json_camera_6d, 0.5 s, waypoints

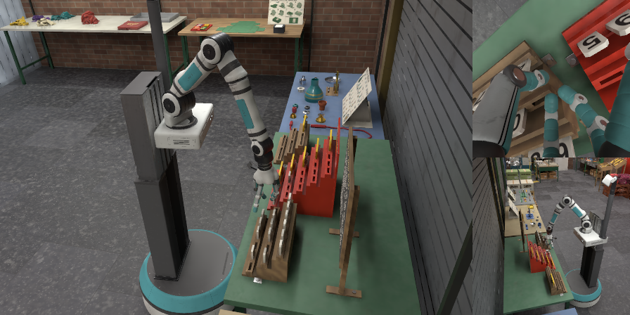R 139 165 1649, 15 84 52, 96 0 -27, 19, tips 0 -18 147, 112 -37 129, 10 14 146, -10 14 147, -112 -36 129. Base. Camera 1144, -5 -84 -54
{"arm": {"position": [0.139, 0.165, 1.649], "rotation": [0.225, -0.535, 0.814, 0.963, -0.002, -0.268], "gripper": 0.019, "thumb": [0.000, -0.018, 0.147], "index": [0.112, -0.037, 0.129], "middle": [0.010, 0.014, 0.146], "ring": [-0.010, 0.014, 0.147], "little": [-0.112, -0.036, 0.129]}, "base": [0.000, 0.000, 0.000]}

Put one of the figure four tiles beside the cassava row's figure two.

{"arm": {"position": [0.113, 0.220, 1.634], "rotation": [0.233, -0.531, 0.815, 0.961, -0.003, -0.277], "gripper": 0.019, "thumb": [0.000, -0.018, 0.147], "index": [0.112, -0.036, 0.129], "middle": [0.010, 0.015, 0.147], "ring": [-0.011, 0.014, 0.147], "little": [-0.112, -0.036, 0.130]}, "base": [0.000, 0.000, 0.000]}
